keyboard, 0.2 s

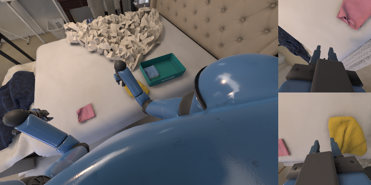R -153 654 456, -16 98 15, 88 7 47, 39. L -612 628 151, -29 93 23, 67 37 -64, 28. Base. Camera 809, 0 88 48, 100 0 0

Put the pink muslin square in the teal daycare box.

R> a35 f5 s26 k1 q1
